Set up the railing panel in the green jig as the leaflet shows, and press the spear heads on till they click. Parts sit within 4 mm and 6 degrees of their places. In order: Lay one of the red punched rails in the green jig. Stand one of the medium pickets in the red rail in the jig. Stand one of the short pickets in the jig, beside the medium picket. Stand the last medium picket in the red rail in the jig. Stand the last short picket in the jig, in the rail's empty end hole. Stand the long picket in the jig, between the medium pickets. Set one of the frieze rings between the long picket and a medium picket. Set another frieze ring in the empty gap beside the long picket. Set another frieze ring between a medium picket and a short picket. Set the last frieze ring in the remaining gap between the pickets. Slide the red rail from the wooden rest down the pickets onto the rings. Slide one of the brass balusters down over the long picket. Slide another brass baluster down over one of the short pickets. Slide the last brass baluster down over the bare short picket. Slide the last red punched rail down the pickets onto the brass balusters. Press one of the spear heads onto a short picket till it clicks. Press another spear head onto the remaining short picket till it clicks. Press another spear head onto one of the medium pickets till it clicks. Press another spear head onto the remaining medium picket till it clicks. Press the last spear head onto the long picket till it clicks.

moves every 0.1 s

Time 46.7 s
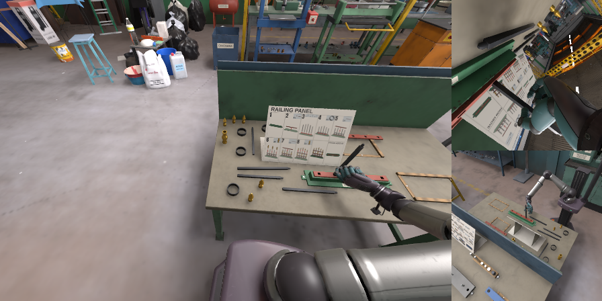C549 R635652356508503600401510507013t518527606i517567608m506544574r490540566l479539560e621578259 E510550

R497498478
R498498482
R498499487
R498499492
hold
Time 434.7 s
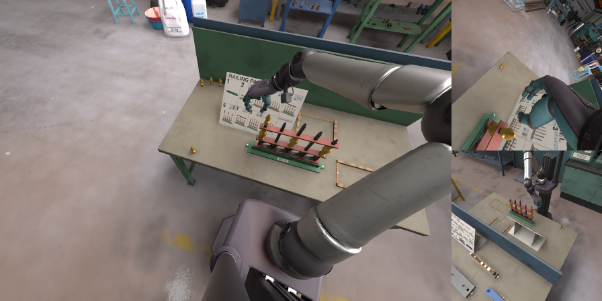C562 R529628366505600502405504531034t515522624i524571625m506571626r490540566l479539560e577539283 E525562

R440535499498500493500
R441540498499501495500
R443542496499501496500
R444543495
R445543494
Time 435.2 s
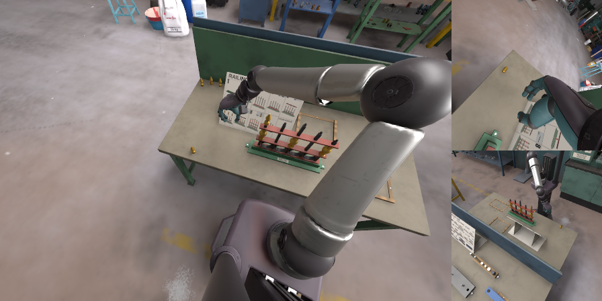C562 R504645366513599498406513531034t515522624i524571625m506571626r490540566l479539560e564544297 E525562

R446544493
R446544492
R446544491501501501500
R446544490502501503500
R447544490502501505500
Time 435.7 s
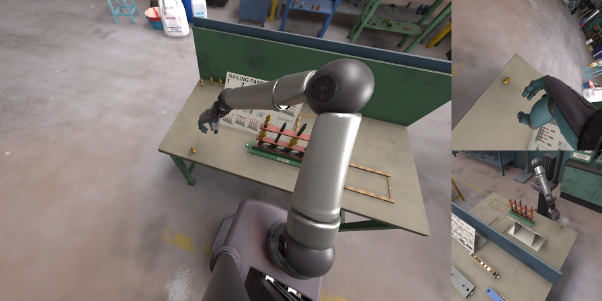C562 R480664363513599498406513532034t515522624i524571625m506571626r490540566l479539560e549553309 E525562

R449544489502500507500
R451542490501500507500
R457537491501500507500
R465531492501500507500
R475522493501500506500
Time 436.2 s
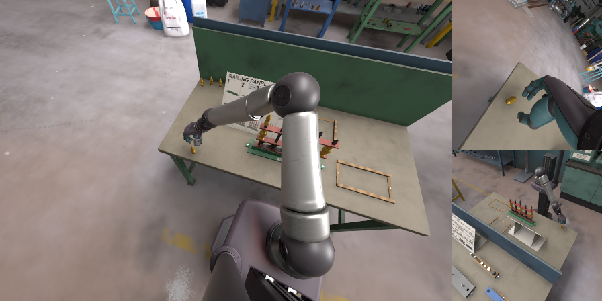C562 R460682360504600500405503532034t515522624i524571625m506571626r490540566l479539560e538567319 E525562

R484515495
R491507497
hold
hold
hold
hold
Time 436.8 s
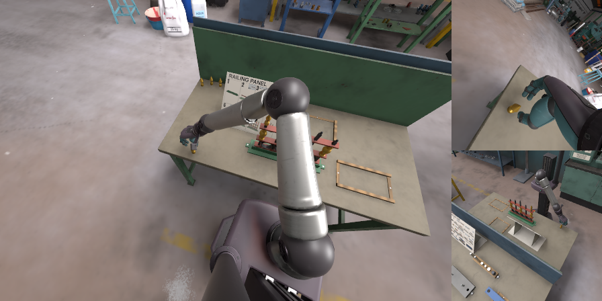C562 R455686359500600500405500532034t515522624i524571625m506571626r490540566l479539560e537571321 E525562

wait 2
R501505499
R501512499
R501522499
R501529499500500501500
R500530499
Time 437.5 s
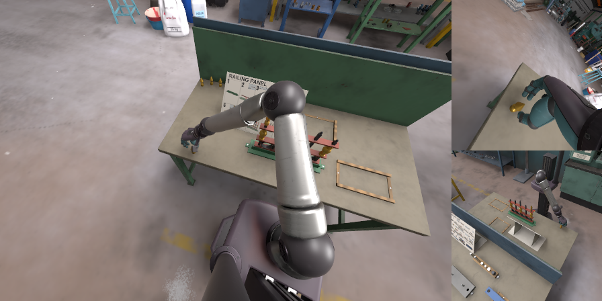C562 R455692359500600500405500532034t515522624i524571625m506571626r490540566l479539560e536576324 E525562

R501527499
R500520499
R501514498
hold
hold
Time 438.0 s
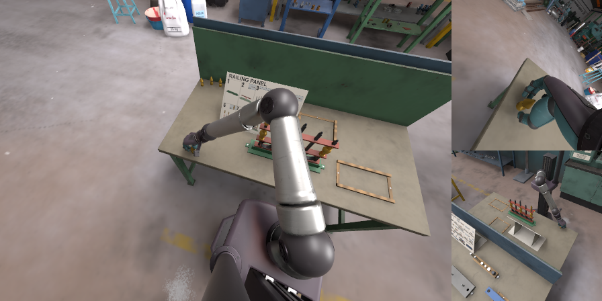C562 R456701358500600500405500532034t515522624i524571625m506571626r490540566l479539560e536584327 E525562

hold
hold
R500499499t500504501i500495500m500494500
hold
Rt500504500i500495500m500494500
Rt500506500i500495500m500494500
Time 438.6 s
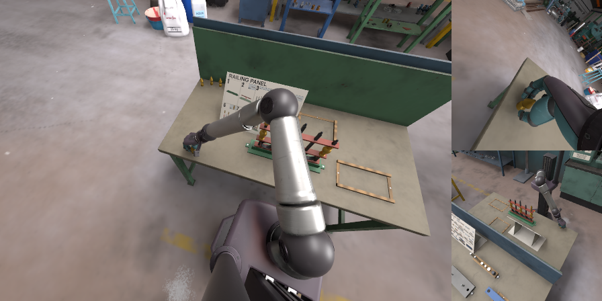C562 R455701359499600500405500532024t515526625i524566625m506565626r490540566l479539560e536584327 E525562

Rt500506500i500495500m500494500
Rt500505500i500495500m500494500
Rt500505500i500495500m500494500
Rt500505500i500495500m500499499
Rt500503500i500494500
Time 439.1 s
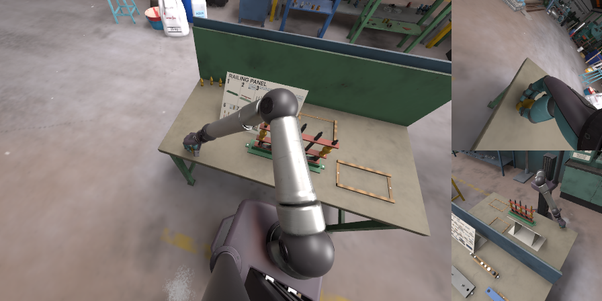C562 R455701359499600500405499532010t515533625i524558626m507559626r490540566l479539560e536584327 E525562

Rt500500499i500494500
Ri500494500
Rt500507498i499498499m500498499
Rt501514496i498497497m500495498r500500498l501501498
Ri499498498r500500497l501500497
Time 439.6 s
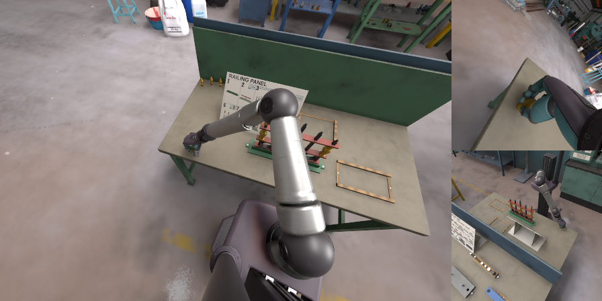C562 R455701359499600500405499532007t515535624i524555625m507559625r490540565l479539559e536584327 E525562

Rt502510498r500500497l501500497
Rt502510498i499495499m499494498r500500497l501500497
Rt502511497i498494498m499493497r500500497
Rt501512496r500500497l500500498
Rm500493497r500500497l500500498
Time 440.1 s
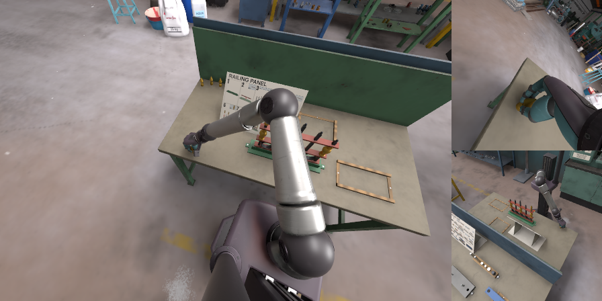C562 R455701359499600500405499532006t515536624i523555625m506559625r490540560l479539555e536584327 E525562

Rt502513496l500500498
R501498499i499494498m500492497r500501497l500501498
R501496499l500501498
R501490499t502514495i499493497m499492496
R502483498r499501499l500501499
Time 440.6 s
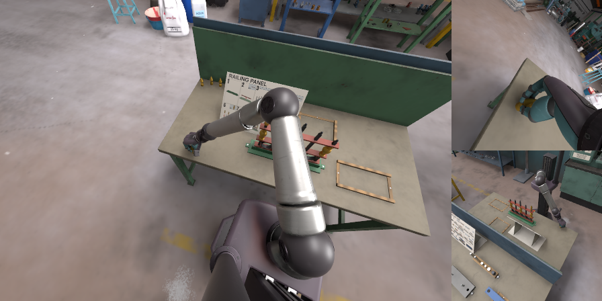C562 R456700359500600500405500532005t515536624i524554625m507558625r491541557l479540552e536583327 E525562

R506474497t502515495
R512467494501501500500r500502499l500501499
R520460492502502500500t502516494m500492496
R529456489502503500500
R538455488502504500500i498493498r499501500
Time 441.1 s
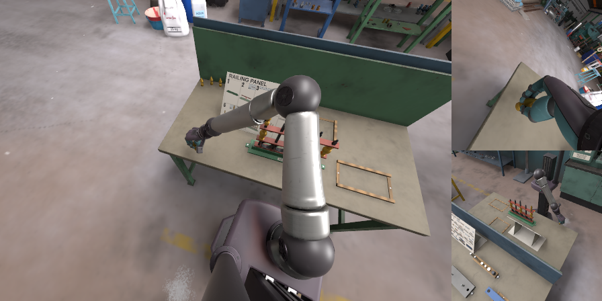C562 R463684356499600502406499535004t515537624i524554625m506558625r490543556l478541551e542570321 E525562

R546456487502504500500
R552457487501505500500
R556459488501505500500
R559460489501505500500
R560462490501504500500
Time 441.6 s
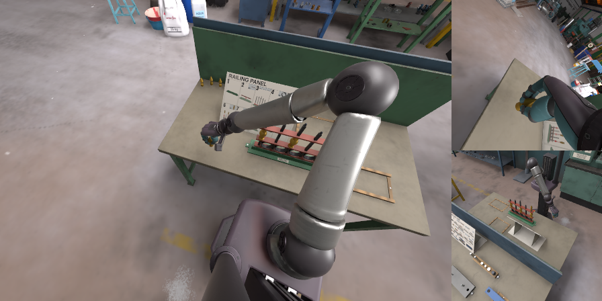C562 R486667352499600505409497541004t515537624i524554625m506558625r490543556l478541551e561553308 E525562

R561463491501504500500
R561464492501504500500
R562465492501504500500e544482451
R563467493501503499500e540485449
R563468492500503499500t501515495i498493497m499491496
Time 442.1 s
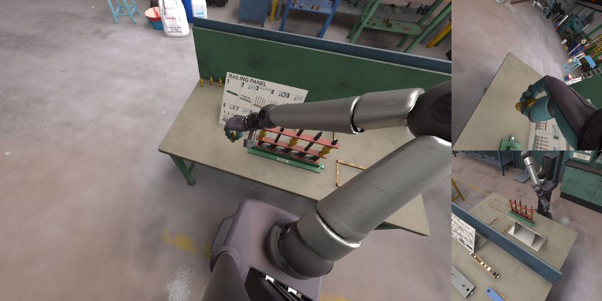C562 R512652349500600507411497546004t515537624i524554625m506558625r490543556l478541551e581544288 E525562

R564469493500503499500
R565469493500503500500
R565470493500502500500
R565471492500502500500
R565473492500502499500
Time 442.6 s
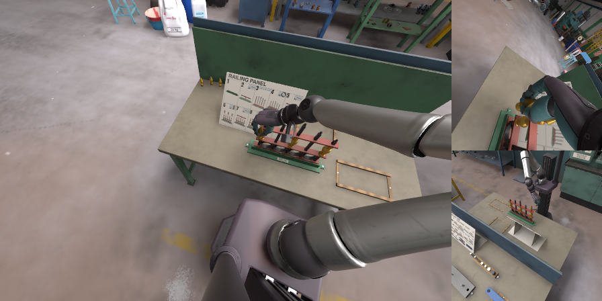C562 R539639346500600507413497550004t515537624i523554625m506557625r490543556l478541551e594542265 E525562

R566474492
R567475492500501499500
R568477493500501499500
R568479493500502499500
R568481493
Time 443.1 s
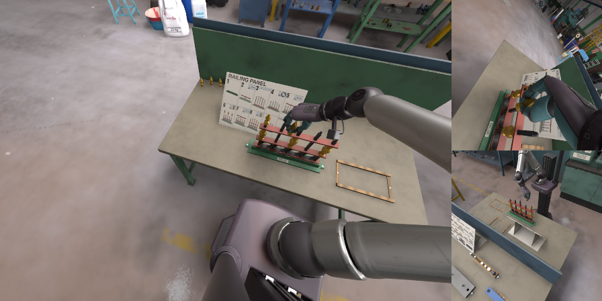C562 R568629343502600508414498552004t515537624i523554625m506557625r490543556l478541551e600543248 E525562

R568483492500503500500
R569486492500504500500e509508483
R570489493501505500500
R568494495502508500500
R566501496503511501500
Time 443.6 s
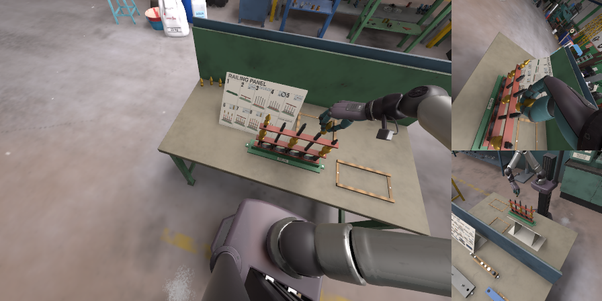C562 R597625341502600510419496558004t515537624i523554625m506557625r490543556l478541551e605547240 E525562

R559508497503513502500
R551514498503514502500
R540519499503513501500t500515494m500491495
R528522500503511501500
R517521500503508501500
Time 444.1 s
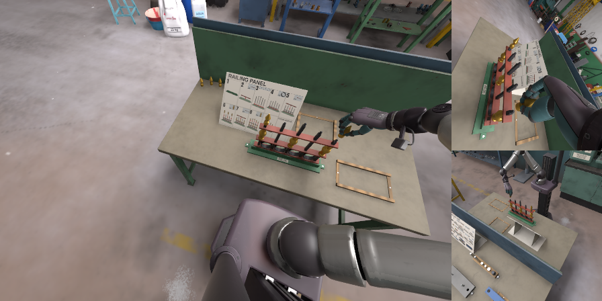C562 R616632340501599514431491572004t515537624i523554625m506557625r490543556l478541551e611554237 E525562

R509518500502505500500
R503514499
R500509499
R498505499
hold
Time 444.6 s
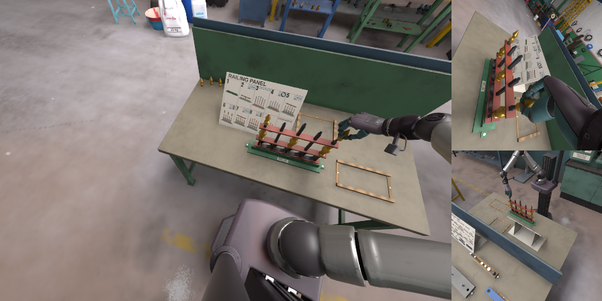C562 R618637340502599515433490574004t515537624i523554625m506557625r490543556l478541551e613557237 E525562

hold
hold
hold
hold
R499499500
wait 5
R499499500500500501500
R499500500500500502500
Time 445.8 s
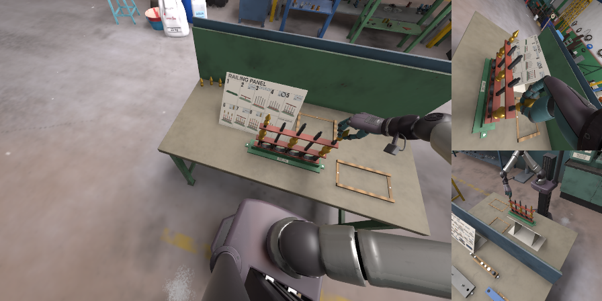C562 R618638341501599515433490574004t515537624i523554625m506557625r490543556l478541551e614557237 E525562

R499502500499500502500
R498503500499500502500t500514495i499494498
R498505500499500502500
R498506499
R499507498
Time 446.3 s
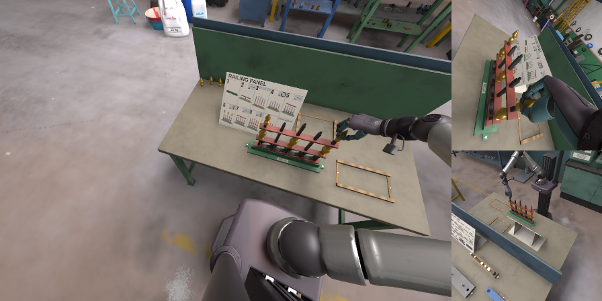C562 R618639341498599514434489574004t514537624i524553625m506557625r490543556l478541551e615558238 E525562

R499507498
R499507498
R498507498
R498507497
R499508497
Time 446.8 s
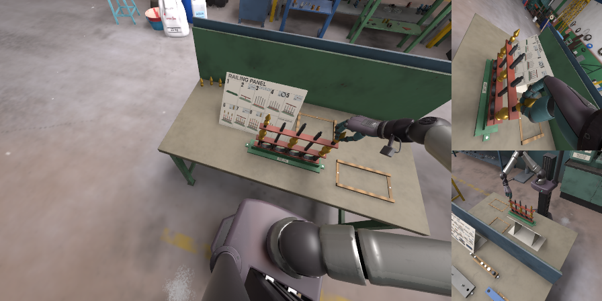C562 R617642341498599514434488574004t514537624i524553625m506558624r490543556l478541551e616560238 E525562

R499508497
hold
hold
hold
R499499500500500500500
hold
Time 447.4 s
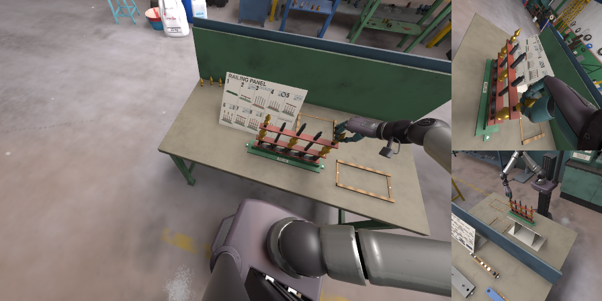C562 R617642341498599514434488574004t514537624i524553625m506558624r490543556l478541551e616560238 E525562

hold
Rt502514496m500490495
hold
R500500499t501509498i499496499m500493497
Rt500502499i500499500m499498499
Rt500499500i500502500m499502500
R499500499t500496500i500504500m500504500
Rt500493500i500509500m500507500r500499501l500500501
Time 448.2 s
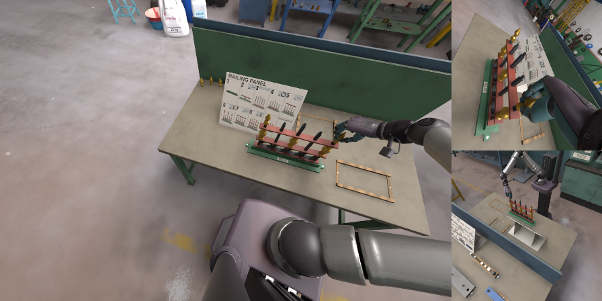C562 R617642341498599514434488574008t514535624i524555625m506560625r490543556l478541551e616560238 E525562

Rt501485500i501516500m501515500r500498503l500499503
Rt501488500i500514500m500510501r500499503l501497504
Rt501494500i499508500m500504501r500499506l501498505
hold
Rr500500503l501499502
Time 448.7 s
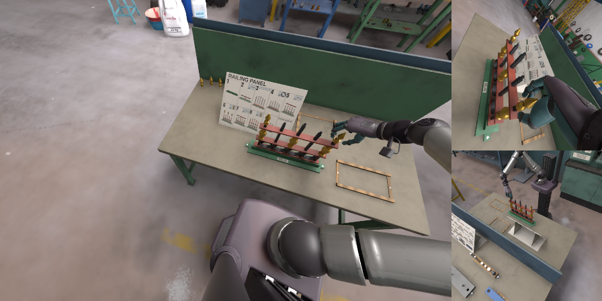C562 R617643341498599514434488574034t515522624i524571625m506571626r490541562l479539557e616560238 E525562

Rr500500502l500500502
Rr500500502
hold
Rr500500501l501500501
Rr500499501
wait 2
R499499499
R499495498
R499486498
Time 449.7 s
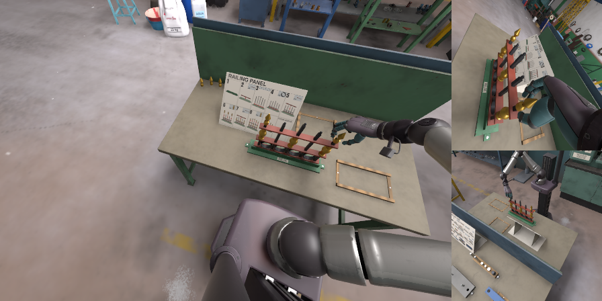C562 R617642340498599514434488574034t515522624i524571625m506571626r490540566l479539559e616560237 E525562

R498476499
R495466503
R490461507499501500500
R482461515
R473465523499502500500
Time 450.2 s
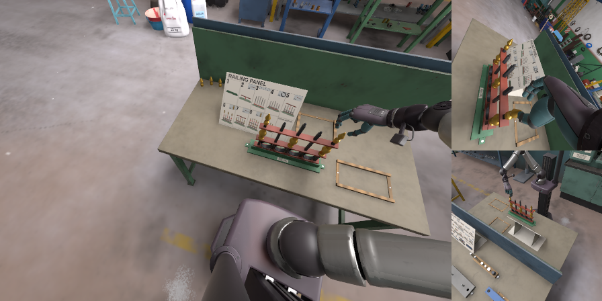C562 R614628344498599513434489575034t515522624i524571625m506571626r490540566l479539559e610553238 E525562

R463474532499502500500
R456483539498503501500
R452493543498503501500
R452500543498504500500
R457505537
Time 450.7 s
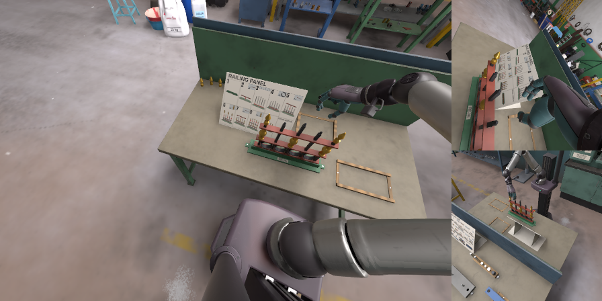C562 R595623361498599510438491578034t515522624i524571625m506571626r490540566l479539559e605547251 E525562

R465506530500503499500
R476505520500502500500
R485503513500502500500
R492501506
hold
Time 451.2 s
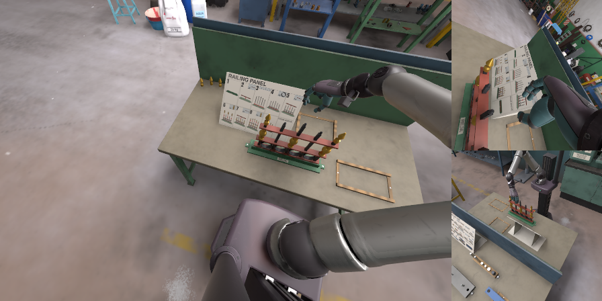C562 R587625368499600509440492580034t515522624i524571625m506571626r490540566l479539559e602546260 E525562

R499500499
hold
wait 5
B500501500
B503507500
R500500499 B507516500
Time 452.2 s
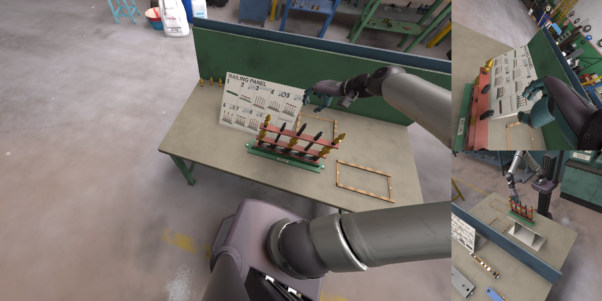C562 R587625368499600510440491580034t515522624i524571625m506571626r490540566l479539559e602546261 E525562

B511527500
B515537500
B518546500
B521553500
B524558500
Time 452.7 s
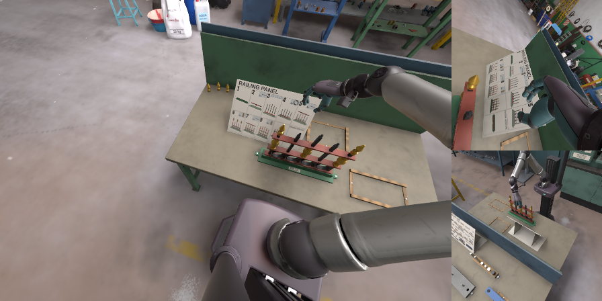C562 R587625368499600510440491580034t515522624i524571625m506571626r490540566l479539559e600547263 E525562

R499499499 B525561500
B526563500
B526564500
B525562500
B523558500
